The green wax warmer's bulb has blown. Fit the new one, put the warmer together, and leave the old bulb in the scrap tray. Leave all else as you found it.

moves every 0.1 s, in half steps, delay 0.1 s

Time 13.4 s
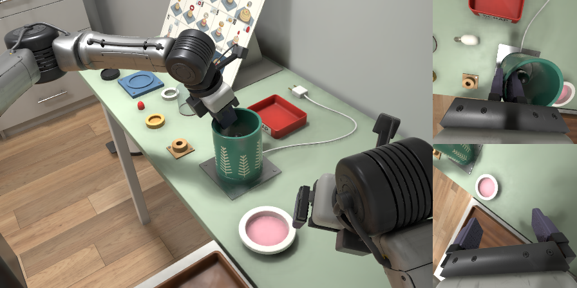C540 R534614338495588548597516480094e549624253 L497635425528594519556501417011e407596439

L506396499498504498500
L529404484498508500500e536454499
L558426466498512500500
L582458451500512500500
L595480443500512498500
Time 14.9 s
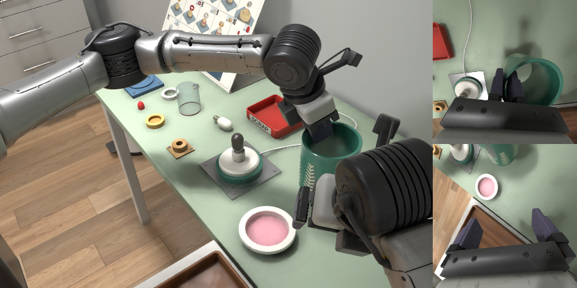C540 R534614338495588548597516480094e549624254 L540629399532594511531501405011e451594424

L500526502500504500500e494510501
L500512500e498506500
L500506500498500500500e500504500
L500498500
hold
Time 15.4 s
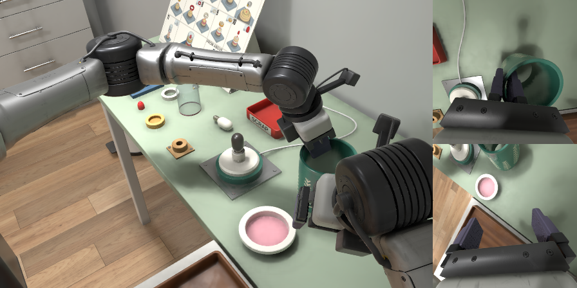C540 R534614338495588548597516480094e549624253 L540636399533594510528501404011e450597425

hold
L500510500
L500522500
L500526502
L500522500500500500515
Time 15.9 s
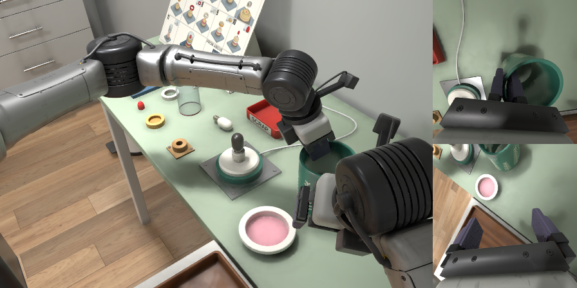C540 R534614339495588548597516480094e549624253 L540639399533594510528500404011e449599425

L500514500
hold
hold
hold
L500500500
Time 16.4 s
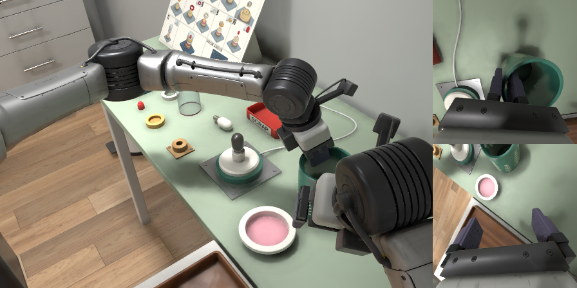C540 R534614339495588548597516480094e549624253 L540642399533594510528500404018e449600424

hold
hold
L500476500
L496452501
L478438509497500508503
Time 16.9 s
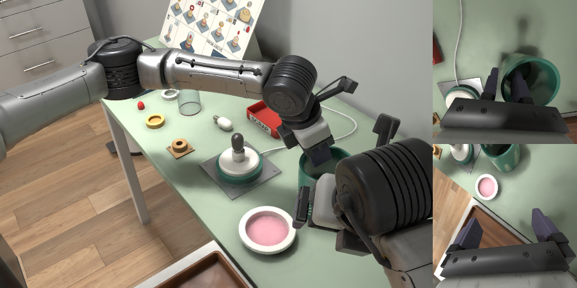C540 R534614338495588548597516480094e549624253 L540638399533594510528500404026e449599424

L455442520494498515506
L427464532493498521500
L405488543493498523510
L394504547493498523500
L396508545493498523505
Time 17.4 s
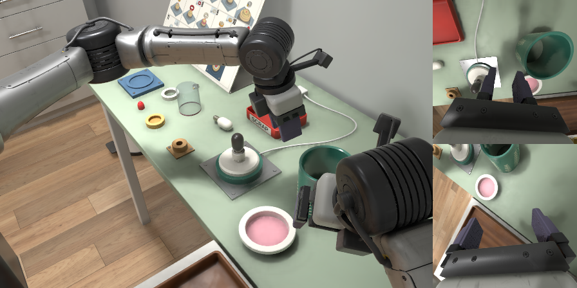C540 R534614339495588548597516480094e549624253 L523629406518598505530500405036e441593430

L409514539493498521500e436494525
L427520532495498519500
L448522523496500516500
L468522513497500510500
L485516508499500506500
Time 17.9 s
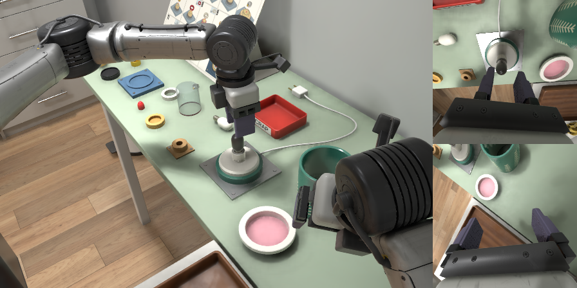C540 R534614339495588548597516480094e549624253 L504633415502600500531500405038e425593436

L493510503
L498504502500500502500
hold
hold
hold
L500520500
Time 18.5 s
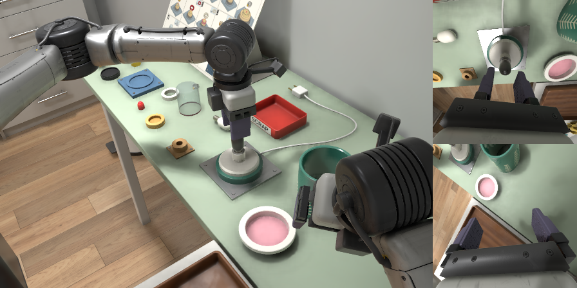C540 R534614339495588548597516480094e549624253 L502635416500600500531500405038e424594437

L500540498500500500496
L498548498
L500540500
L500524500
hold
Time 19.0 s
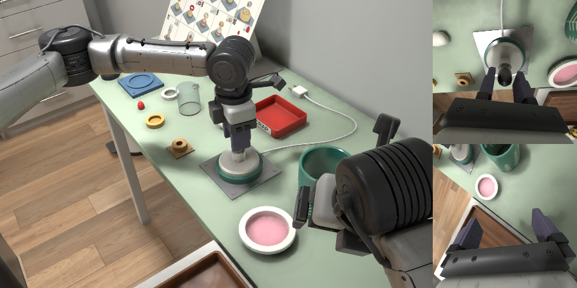C540 R534614338495588548597516480094e549624253 L502643416500600500531500405034e423598436

L500500500
L500500500500500500486
hold
hold
hold
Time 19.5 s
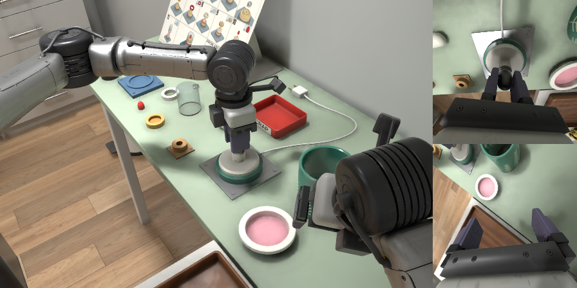C540 R534614339495588548597516480094e549624253 L502644416500600500531500405024e423598436

L500500500500500500493
L500500500500500500504
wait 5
L500500500500454500500
L500500500500408500500
L500500500500386500500
L500500500500386500500e500500500
L500500500500386500500
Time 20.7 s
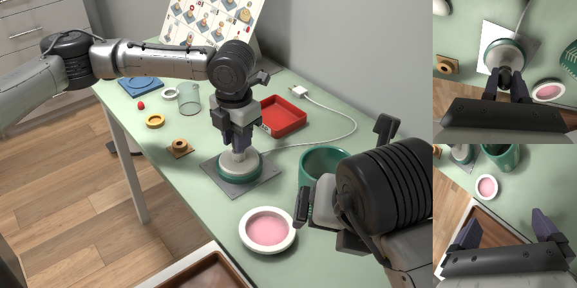C540 R534614338495588548597516480094e549624253 L502644415500600500574500433024e423600436

L500500502500386500500
L500498502500384500500
L500498502500386500500
L498498502500388500500
L498498502500386500500e500500500
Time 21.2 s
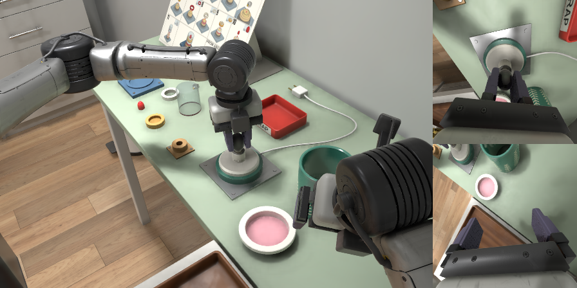C540 R534614338495588548597516480094e549624253 L503644415500600500595500530024e423601436

L498496502500386500500
L498496502500386500500
L498496500500386500500
L498496500500386500500
L498496500500386500500
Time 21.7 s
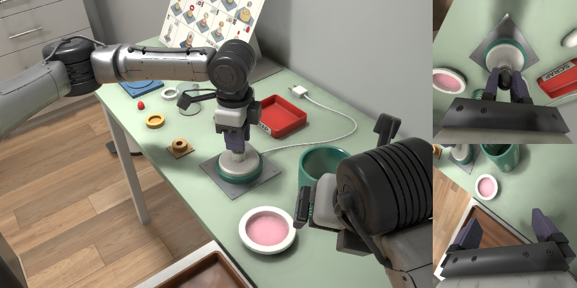C540 R534614338495588548597516480094e549624253 L503644416500600500523500597024e423603435

L498496500500386500500
L498496500500388500500e498502500
L498496500500386500500
L498496500498386500500
L498496498500386500500
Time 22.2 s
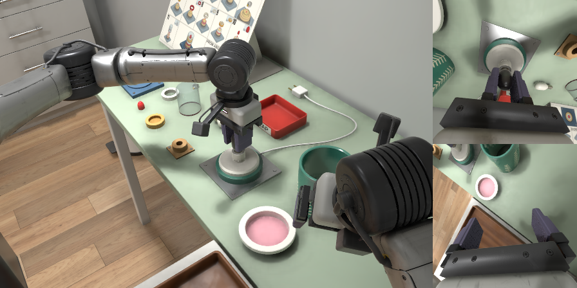C540 R534614339495588548597516480094e549624253 L503644416500600500429500570024e424605435

L498496498500386500500
L498496498498386500500e498504500
L498496498500386500500
L498496498500394500500
L500496498498432500500
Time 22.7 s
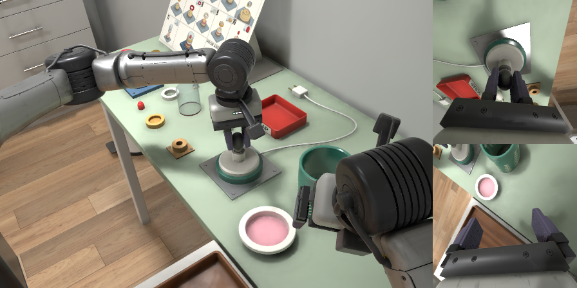C540 R534614339495588548597516480094e549624253 L502644416500600500403500474024e424608434

hold
L500496498500496500500
hold
hold
L500496498500498500510
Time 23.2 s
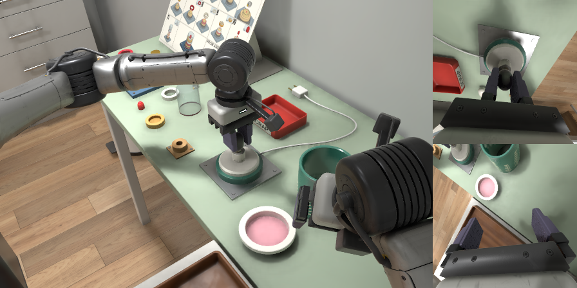C540 R534614339495588548597516480094e549624253 L502644416500600500416500446024e424609434

L500496498500504500507
L500496498500544500500
L500496498500588500500
L500496498500610500500
L500500500500614500500
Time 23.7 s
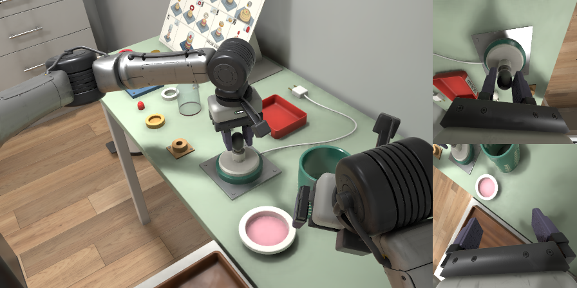C540 R534614339495588548597516480094e549624253 L502643416500600500401500484031e424609434

L500502502500614500500e495484505
L500502502500614500500
L500500502500614500500
L500500500500614500500
L500500500500614500500
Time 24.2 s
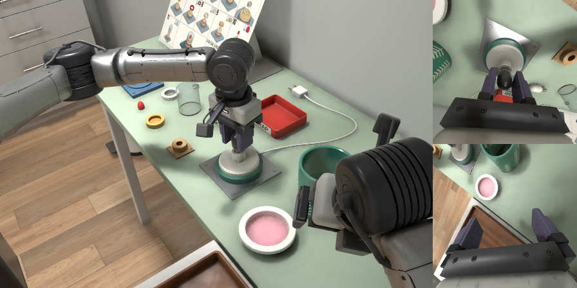C540 R534614339495588548597516480094e549624253 L502644416500600500436500576031e423605435

L500500500500614500500
L500500500500614500500e502488502
L500500500502614500500
L500500500502614500500
L500500498500614500500
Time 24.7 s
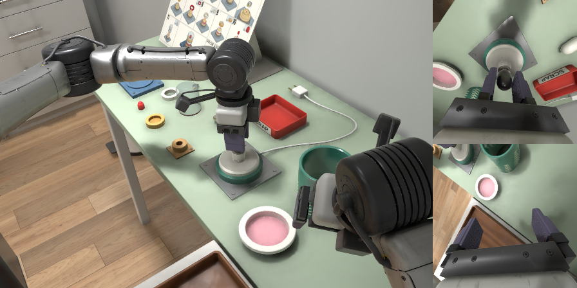C540 R534614339495588548597516480094e549624253 L502644416500600500533500594031e423603435

L500500500500614500500e502486502
L500500500500614500500
L500500500500614500500
L500500500500612500500
L500500500500614500500
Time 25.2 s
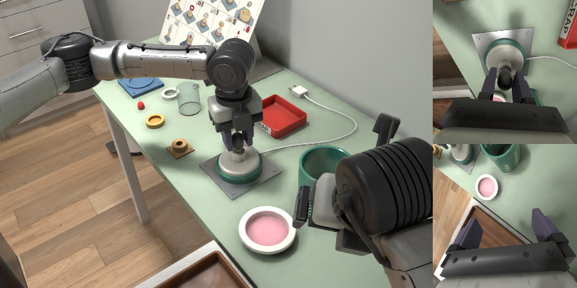C540 R534614339495588548597516480094e549624253 L502644416500600500598500520031e423601436

L500500500500614500500e500488502
L500500500500614500500
L500500500500612500500
L500500500500614500500
L500500500500606498489
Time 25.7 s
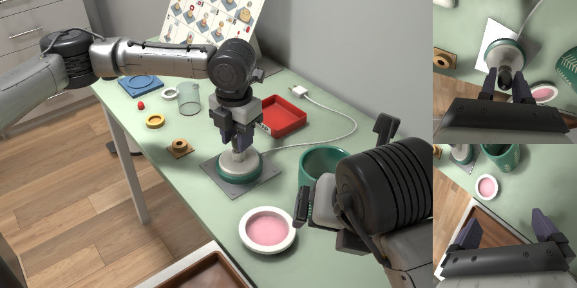C540 R534614339495588548597516480094e549624253 L502644416500600500568500426031e423599436

L500500500500570498500
L500502500500522500500
L500500500500462500500e502496500
L500500500500414500500
L500500500500390500500
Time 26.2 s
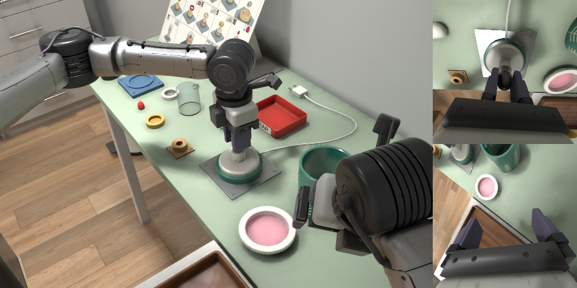C540 R534614339495588548597516480094e549624253 L503644416500600500550500414025e423598436

L500500500500386500500
L500500500500386500493
L500500500500384500504e498504500
L500498500498386500500
L500498500498386500500
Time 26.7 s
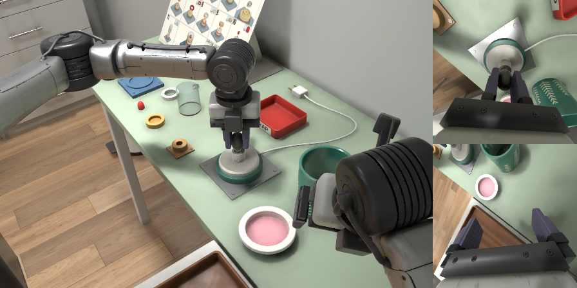C540 R534614339495588548597516480094e549624253 L503644416500600500600500499024e423600436

L500498500500386500500
L500498500500386500500e498504500
L500498500498386500500
L500496500498386500500
L500496500500386500500
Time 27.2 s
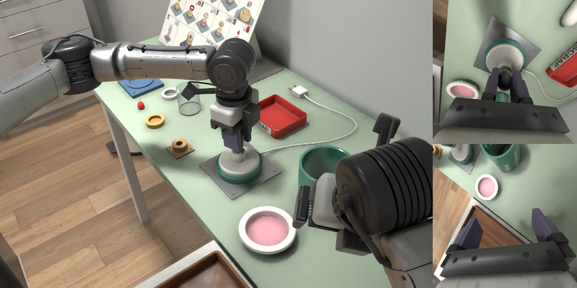C540 R534614339495588548597516480094e549624253 L503644416500600500552500586024e423602435

L500496500500386500500
L500496500498386500500e498502500
L500496500500386500500
L500496500500386500500
L500496500500386500500
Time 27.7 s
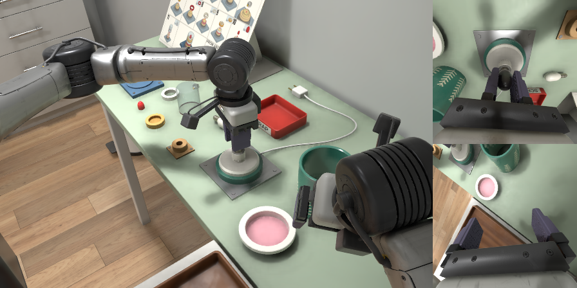C540 R534614339495588548597516480094e549624253 L503643416500600500453500588024e424604435

L500496500500388500500
L500496500500386500500e498506500
L500496500500386500500
L500496500500388500500
L500496500500386500500
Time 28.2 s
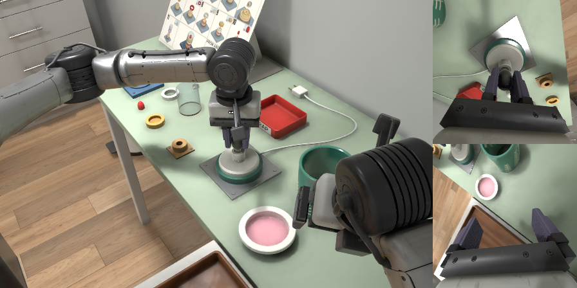C540 R534614339495588548597516480094e549624253 L503643416500600500400500505024e424607434

L500496500500394500500
L500496500500432500500e498502500
L500496500500474500500
hold
hold
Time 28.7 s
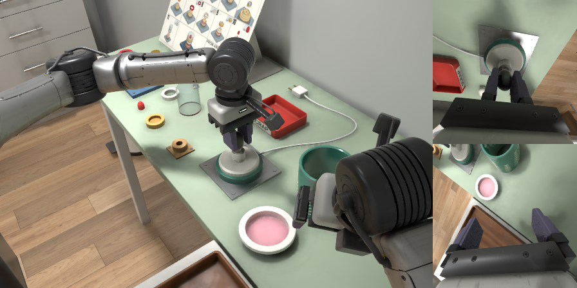C540 R534614339495588548597516480094e549624253 L502643416500600500415500447024e424609434

L500496500500498500510
L500496500500504500507
L500498500500544500500
L500498500500586500500
L500498500500610500500
L500500500500614500500
L500502500500614500500e495484505
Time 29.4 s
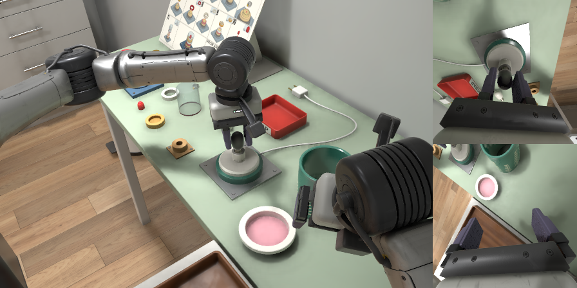C540 R534614339495588548597516480094e549624253 L503643416500600500400500494031e424608434

L500500500500614500500
L500500502500612500500
L500500500500612500500
L500500500500614500500
L500500500500614500500
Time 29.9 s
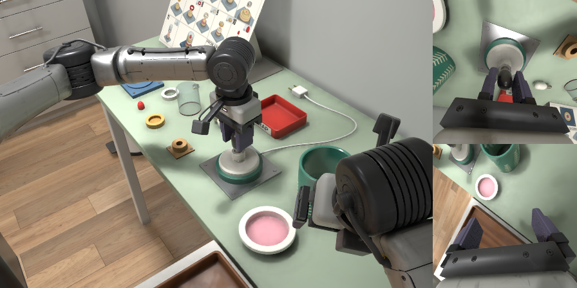C540 R534614339495588548597516480094e549624253 L503643416500600500444500583031e423605435

L500500500500614500500e497486504
L500500500500614500500
L500500500500614500500
L500502500500614500500
L500502500502614500500
